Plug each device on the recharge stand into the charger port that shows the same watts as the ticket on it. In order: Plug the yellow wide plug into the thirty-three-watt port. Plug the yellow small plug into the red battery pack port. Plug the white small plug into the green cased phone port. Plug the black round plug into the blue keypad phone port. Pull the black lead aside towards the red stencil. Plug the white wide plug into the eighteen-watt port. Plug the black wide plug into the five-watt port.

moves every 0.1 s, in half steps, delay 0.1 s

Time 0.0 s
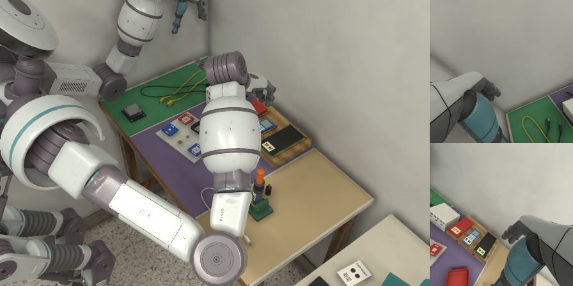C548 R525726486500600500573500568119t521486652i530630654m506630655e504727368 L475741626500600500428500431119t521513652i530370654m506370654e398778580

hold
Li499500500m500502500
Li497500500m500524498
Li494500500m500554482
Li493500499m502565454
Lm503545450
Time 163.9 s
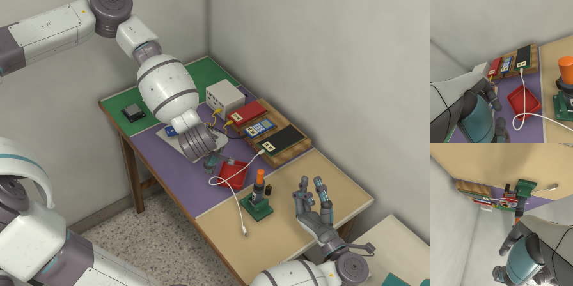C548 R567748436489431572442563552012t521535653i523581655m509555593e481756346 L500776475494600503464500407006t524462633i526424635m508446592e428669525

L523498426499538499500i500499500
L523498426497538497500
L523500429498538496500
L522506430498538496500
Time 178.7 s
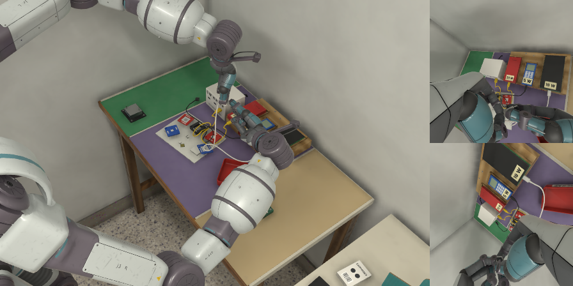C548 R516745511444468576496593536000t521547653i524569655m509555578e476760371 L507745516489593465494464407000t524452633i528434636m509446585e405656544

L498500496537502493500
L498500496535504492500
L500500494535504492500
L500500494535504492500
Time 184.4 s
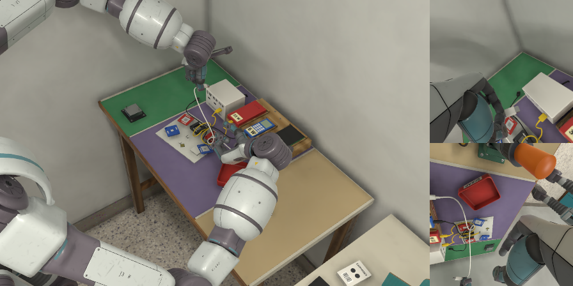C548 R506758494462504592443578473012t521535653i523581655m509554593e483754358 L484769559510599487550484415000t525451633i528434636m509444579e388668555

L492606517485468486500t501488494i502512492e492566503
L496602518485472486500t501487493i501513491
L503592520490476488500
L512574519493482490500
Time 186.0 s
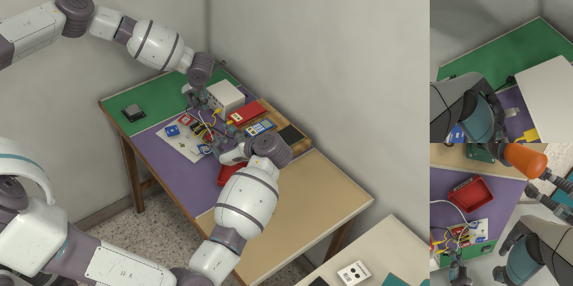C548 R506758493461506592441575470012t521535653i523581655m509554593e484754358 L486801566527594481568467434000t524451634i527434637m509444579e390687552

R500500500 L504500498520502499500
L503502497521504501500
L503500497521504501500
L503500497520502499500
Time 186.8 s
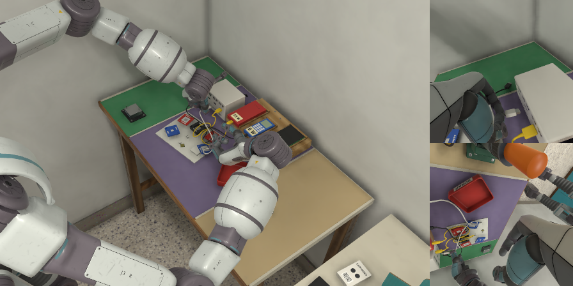C548 R506758493461506592441575470012t521535653i523581655m509554593e484754358 L488801566528596507564487425000t524451634i527434637m509444579e396685550

L503502497521502501500
L503502497520504499500
L503502500520504499500
L506502503514502500500
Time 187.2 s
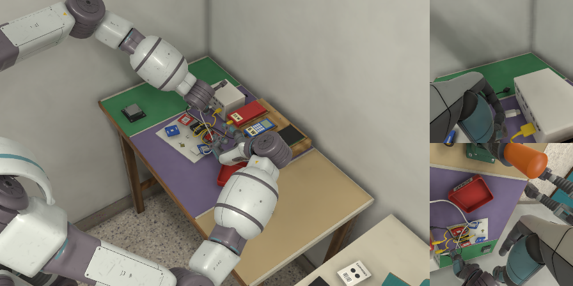C548 R506758493461506592441575470012t521535653i523581655m509554593e484754358 L488801566528594521562498422000t524451634i527434637m509444579e400685547

L511502505508500500500
L509500505
hold
hold
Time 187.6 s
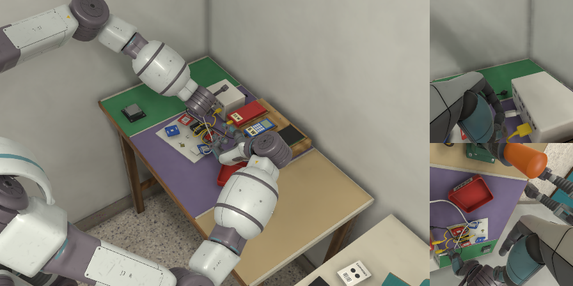C548 R506758493461506592441575470012t521535653i523581655m509554593e484754358 L490801567529592527562504421000t524451634i527434637m509444579e403686545

L499498501489500495500e485490513
L497498503474498489500
L497496506467498488500
L497498503467498488500t501492496i502509495
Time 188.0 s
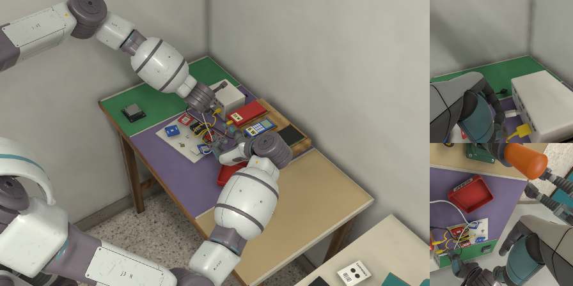C548 R506758493461506592441575470012t521535653i523581655m509554593e484754358 L490801567532593520562495422000t524451634i527434637m509444579e399685548

L497498503467498488500t501491495i502510494
L497500503467498488500t501490494i502511493
L499498504467498488500t502488493i503512492
L497498503467498488500t502487493i503513491
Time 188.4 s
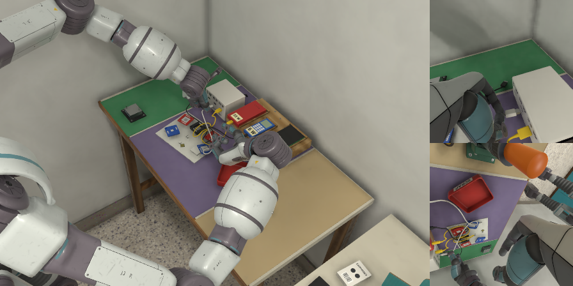C548 R506758493461506592441575470012t521535653i523581655m509554593e484754358 L490801567539592499562472427000t524451634i527434637m509444579e389685553

L497498503467498488500
L496498504467498488500
L497500503467498488500
L499500504467498488500
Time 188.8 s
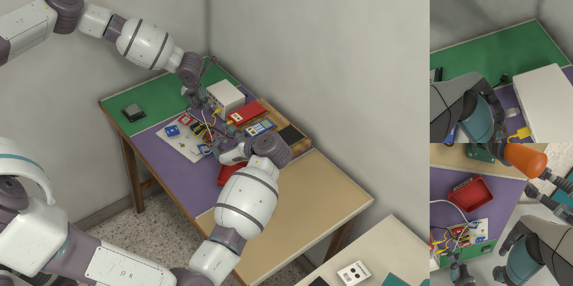C548 R506758493461506592441575470012t521535653i523581655m509554593e484754358 L490800566547586479560451437000t524451633i528435636m509444579e381687557

L499500504467498488500
L499500504470498488500
L497498503480500492500t501489494i502512493
Lt501490495i502510494
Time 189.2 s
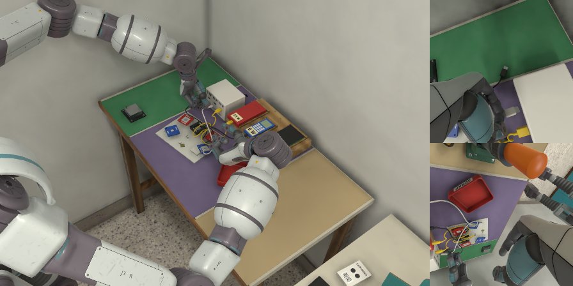C548 R506758493461506592441575470012t521535653i523581655m509554593e484754358 L490800566554574461556433452000t524451633i528435636m509444579e374692559

L501498499499500499500t499494497i498507496m500500499
L501502499i496506496
hold
hold
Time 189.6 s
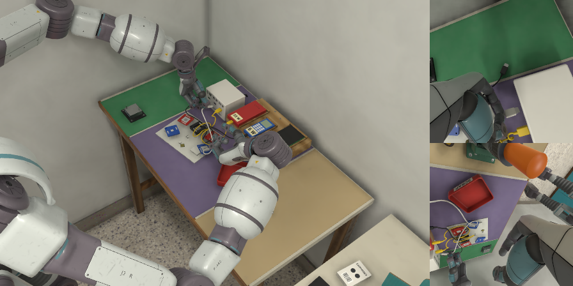C548 R506758493461506592441575470012t521535653i523581655m509554593e484754358 L490799566556572458555431454000t524451634i527434637m509444578e373693559

Lm500500501
hold
hold
L500500500504498498500
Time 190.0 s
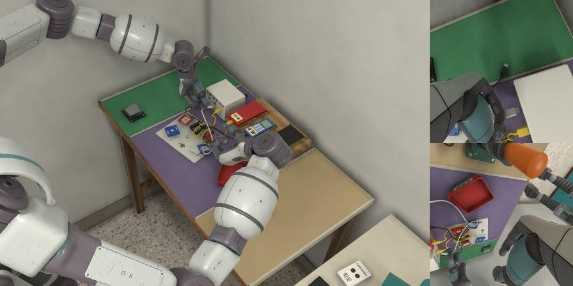C548 R506758493461506592441575470012t521535653i523581655m509554593e484754358 L490799567556572458555431454000t524451634i527434637m509444578e373693559

L501500499511496497500e497484503
L501498496515494495500
L501496496517494494500
L501500496517494494500
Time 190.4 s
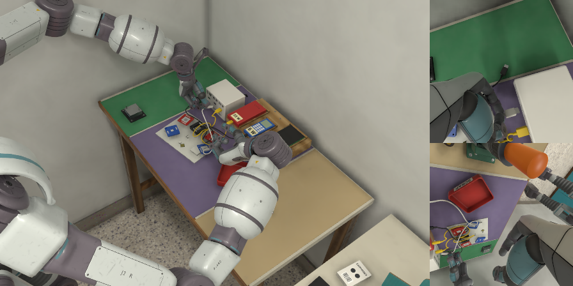C548 R506758493461506592441575470012t521535653i523581655m509554593e484754358 L490799566558573465555433451000t524451634i527434637m509444579e372691559

L500502497518494495500
L501500499518494495500
L501498499515494495500
L503498497508496497500
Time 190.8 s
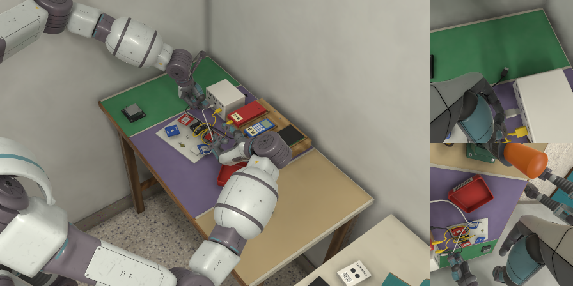C548 R506758493461506592441575470012t521535653i523581655m509554593e484754358 L491799566562575477555437444000t524451634i527434637m509444579e372689560

L501500499
hold
hold
hold
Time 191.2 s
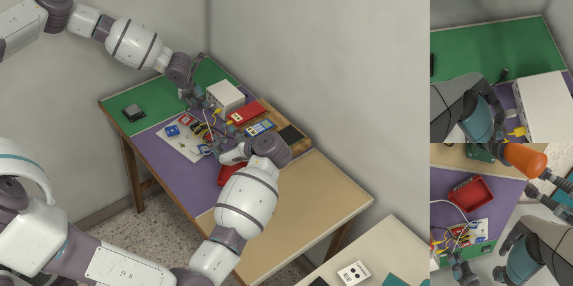C548 R506758493461506592441575470012t521535653i523581655m509554593e484754358 L491799566564575481555439443000t524451634i527434637m509444579e372689560

hold
L499502504t501491495i502509494
L499502507i502510494
L502502507
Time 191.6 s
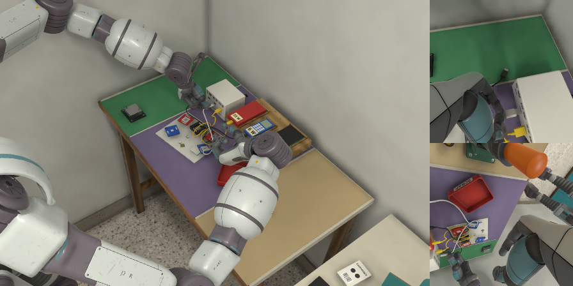C548 R506758493461506592441575470012t521535653i523581655m509554593e484754358 L491799567564575481555439443000t524451634i528434637m509444579e372689560

L506500505
L507500504
L509500505
L509498505t501490494i502511493
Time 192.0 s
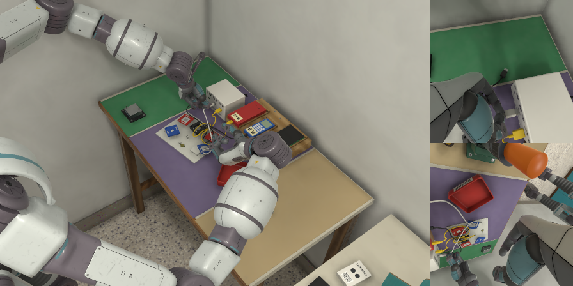C548 R506758493461506592441575470012t521535653i523581655m509554593e484754358 L491800568563575480555439443000t524451634i528434637m509444579e373689560

L510498507503500500500t502488493i503513492
L511498505513500507500t502486492i503514490
L514498502523500516500t503484491i504516489
L516500501529500522500t503483490i504517488
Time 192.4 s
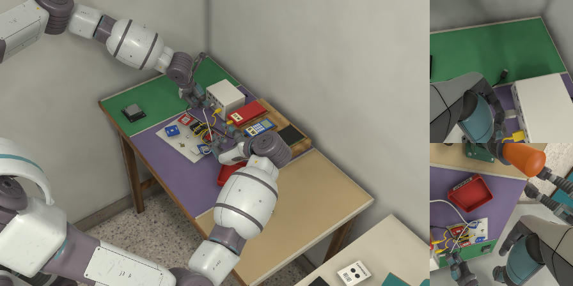C548 R505758493461506592441575470012t521535653i523581655m509554593e484754358 L491800568562577483556442441000t524451633i528435636m509444579e374689559

L516500501532500522500t503481489i504519487e573484473
L516500501533500523500
L514500502533500523500
L514502502530500523500
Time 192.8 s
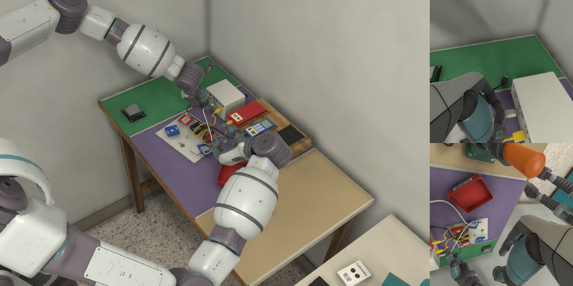C548 R506758493461506592441575470012t521535653i523581655m509554593e484754358 L491800568549587501563465431000t524450633i528434636m509444579e387686555

L516502504530500523500
L516500504533500523500
L514502505533500523500
L514502505532500522500
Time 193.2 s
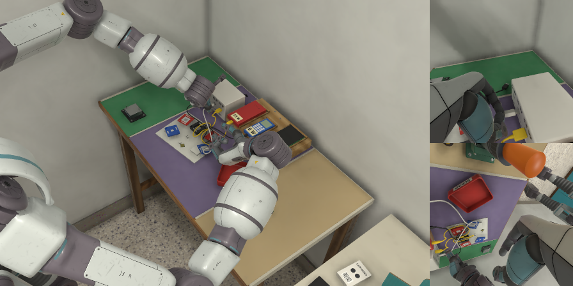C548 R505758493461506592441575470012t521535653i523581655m509554593e484754358 L491801568534592520567491426000t524450633i528434636m509444579e400686547

L514502505530500520500e557524455
L514502505520500514500e535522469
hold
hold
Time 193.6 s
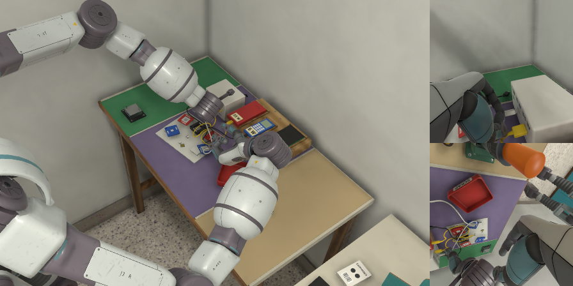C548 R506758493461506592441575470012t521535653i523581655m509554593e484754358 L491801568522590538567514427000t524450633i528434636m509444579e410690540

hold
hold
hold
hold
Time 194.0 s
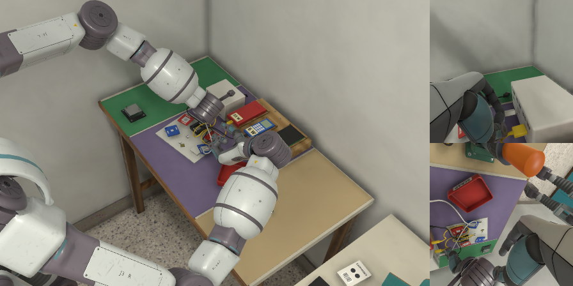C548 R505758493461506592441575470012t521535653i523581655m509554593e484754358 L491801568522590538567515427000t524450633i528434636m509444579e410690540

hold
hold
L501498501t503483490i504518488
L494498495499500499500t503484491i504517489
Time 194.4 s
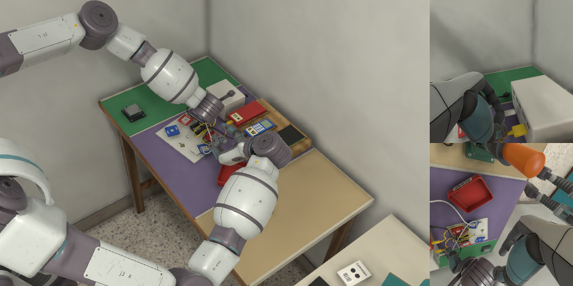C548 R505758493461506592441575470012t521535653i523581655m509554593e484754358 L491801568522590538567515427000t524450633i528434636m509444579e410690540

L491500495487498493500t502485492i503516490
L493500496476494485500t502487493i503514491
L494494500470492480500t501490494i502511493m500500499
L496494499468492478500t501488494i502513492
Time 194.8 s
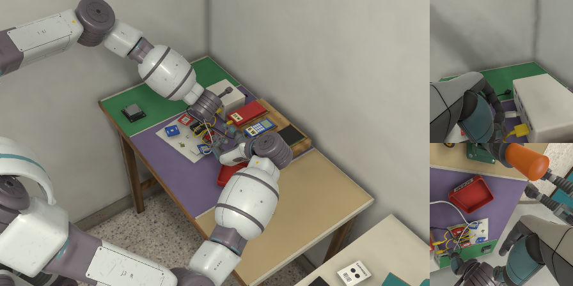C548 R506759493461506592441575470012t521535653i523581655m509554593e484754358 L491801567526591531569505428000t524450634i528434636m509444579e405688543

L497496500468492478500t502487493i503514491
L499496501468494478500
L500496503468494478500m500500501
L500496503467494480500
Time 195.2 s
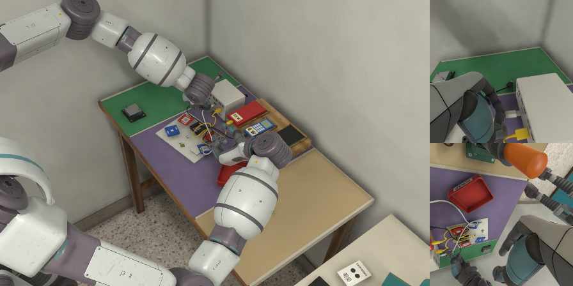C548 R506758493461506592441575470012t521535653i523581655m509554593e484754358 L490800566539591513572479433000t524450634i528434637m509444578e393688551

L500496503467492480500
L499498504468492478500
L499498504468492478500
L502498504470494480500
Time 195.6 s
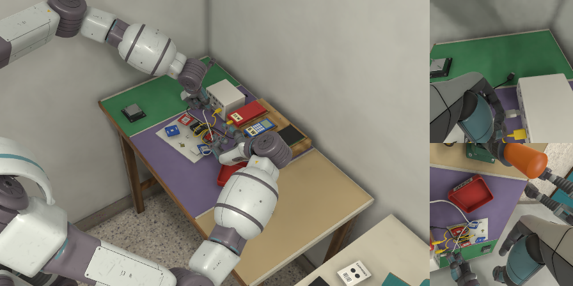C548 R506758493461506592441575470012t521535653i523581655m509554593e484754358 L491800566554584493569451447000t524450634i528434637m509444579e379690557

L502496504481496485500
hold
Lt501489494i502512492
Lt501493496i501509495m500500499
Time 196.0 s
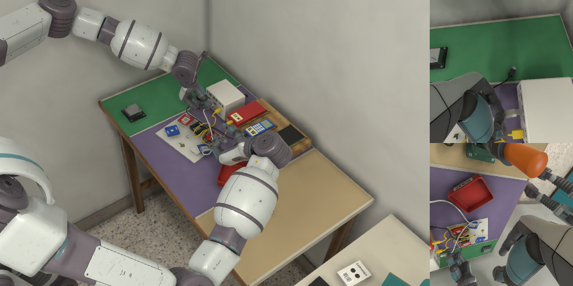C548 R506758493461506592441575470012t521535653i523581655m509554593e484754358 L491799566561578486566440455000t524450634i528434637m509444579e375692558

Lt500494497i500507496
hold
hold
L500500500i501507495m500500501
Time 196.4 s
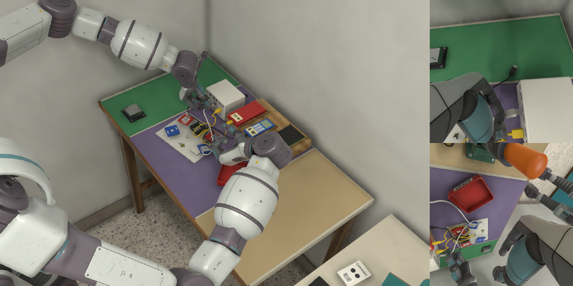C548 R506758493461506592441575470012t521535653i523581655m509554593e484754358 L491799566561578486566440455000t524451634i528434637m509444578e375692558

hold
hold
hold
L503502500
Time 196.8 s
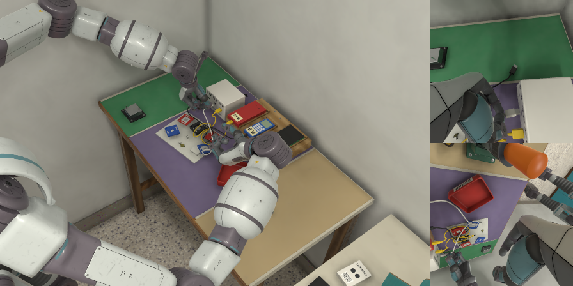C548 R506758493461506592441575470012t521535653i523581655m509554593e484754358 L491799566561578486566440455000t524451634i527434637m509444579e375692558

L503504500t501492495i502510494
L504504501t501491495
L506500503
L507498504
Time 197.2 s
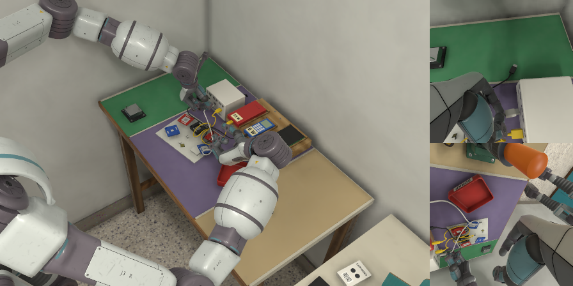C548 R506758493461506592441575470012t521535653i523581655m509554593e484754358 L492800566561578486566440455000t524451634i527434636m509444579e376692558

L507500504
L507500504
L509500505501502501500t502489494i503512492
L509500505510504510500t502487493i503514491
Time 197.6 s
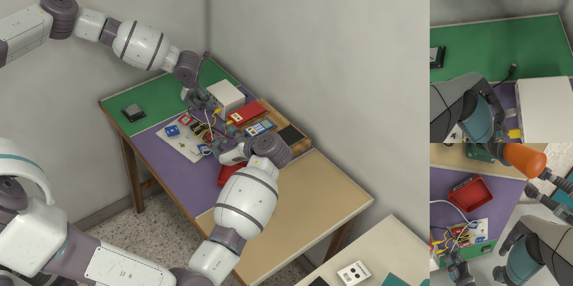C548 R506758493461506592441575470012t521535653i523581655m509554593e484754358 L493800566561578486566440455000t524450633i527434636m509444579e377693558

L510500504520504519500t502485492i503515490e552482483
L513498504525504523500t503484491i504517489e564478476
L513500504526506525500t503482489i504519487
L511498505526506525500t503481489
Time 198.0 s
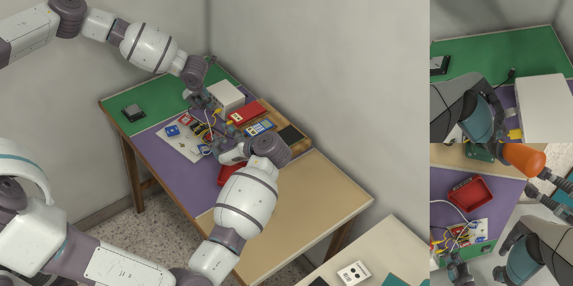C548 R506758493461506592441575470012t521535653i523581655m509554593e484754358 L493799567548588496572458444000t524450633i528434636m509444579e387689554

L509504505526506528500
L509504505526506528500
L509500505528506526500t503482489
L509500505526506525500
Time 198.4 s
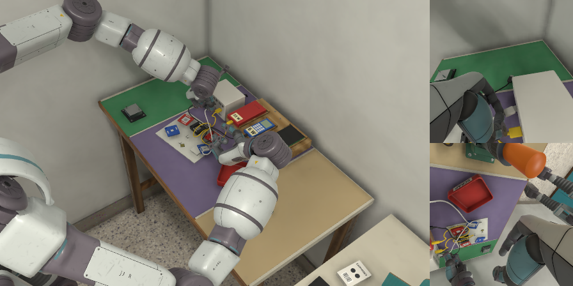C548 R506758493461506592441575470012t521535653i523581655m509554593e484754358 L493800567533594509574480436000t524450633i528434636m509444579e397688549

L509502505526506525500
L509504505528506526500
L507504507526504525500
L509502508516502515500
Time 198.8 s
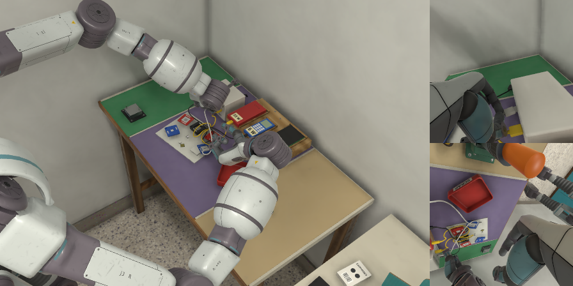C548 R505758493461506592441575470012t521535653i523581655m509554593e484754358 L493800567517595526573505432000t524450633i528434636m509444579e408689541

L507502510507502507500
hold
hold
hold
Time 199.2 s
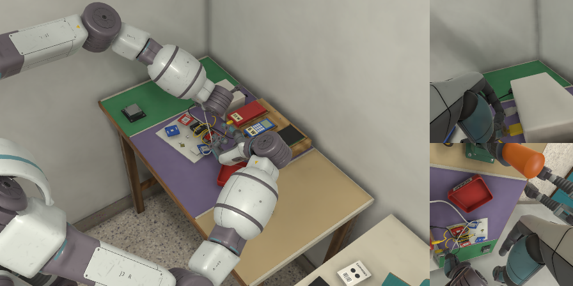C548 R505758493461506592441575470012t521535653i523581655m509554593e484754358 L493799567513594531572512432000t524450633i528434636m509444579e413690537

hold
hold
hold
hold
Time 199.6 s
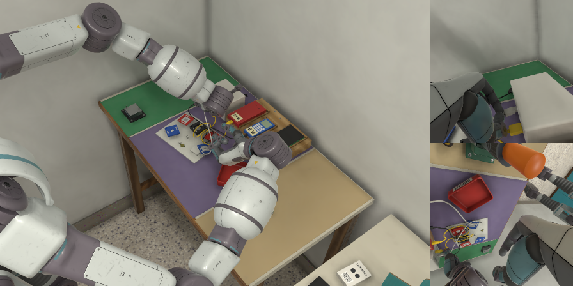C548 R506758493461506592441575470012t521535653i523581655m509554593e484754358 L493799567513594531572513432000t524450633i528434636m509444579e413690537

hold
hold
L503502506
L501500501
L500502500
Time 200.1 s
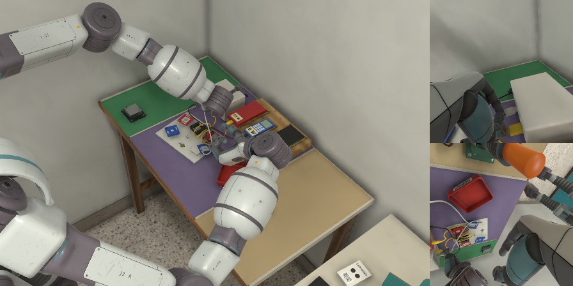C548 R506758493461506592441575470012t521535653i523581655m509554593e484754358 L493799567513594531572513432000t524450633i528434636m509444579e413690537

L500502497
L500500497
Lt503483490i504518488
L504500501t502487493i503514491m500500499
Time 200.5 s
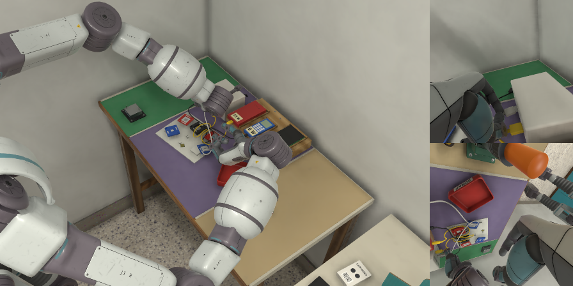C548 R506758493461506592441575470012t521535653i523581655m509554593e484754358 L493799567513594531572513432000t524450633i528434636m509444579e413690537

L506502505t501491495i502511494m500500498
L505500510t501492495i502510494m500500499
L502500513t502489494i503512492
Lt502487493i503514491m500500501
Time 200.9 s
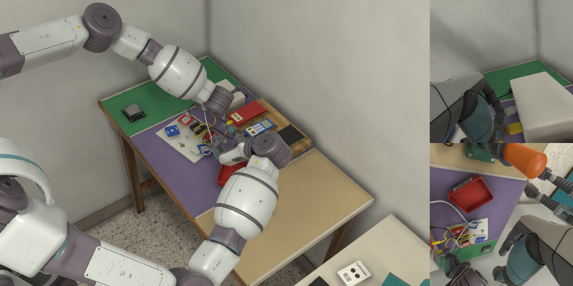C548 R506758493461506592441575470012t521535653i523581655m509554593e484754358 L493800567513594531572513431000t524450633i527434636m509444577e413690537

L503502508t502485492i503515490
Lt503484491i504517489
Lt503482489i504519487
Lt503481489
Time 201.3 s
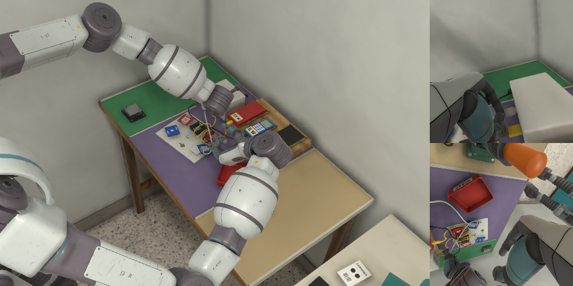C548 R506758493461506592441575470012t521535653i523581655m509554593e484754358 L493800568513594531572513432000t524450633i528434636m509444578e413690537

hold
L503502506493500499500t503483490i504518488
L500502508480500495500t503485491i504517489
L499500513473500491500i503516490
